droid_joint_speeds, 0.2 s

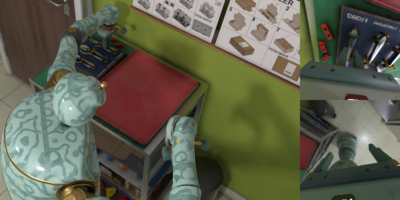R joints 132 38 -99 116 -96 110 -140, 386 -141 1151, 0 0 -100, 0 -100 0, 110. L joints 65 80 -64 42 115 -100 -55, 326 767 925, -8 9 -99, -74 -68 0, 19. Torso joints 321. Base. Camera 74 -727 2225, 22 62 -75, 96 -26 7

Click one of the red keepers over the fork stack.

[0.00, 0.00, 0.00, 0.00, 0.00, 0.00, 0.00, 0.00, 0.10, 0.04, 0.05, 0.05, -0.01, -0.18, 0.09, 0.83, 0.000, 0.000, 0.000, 0.00]
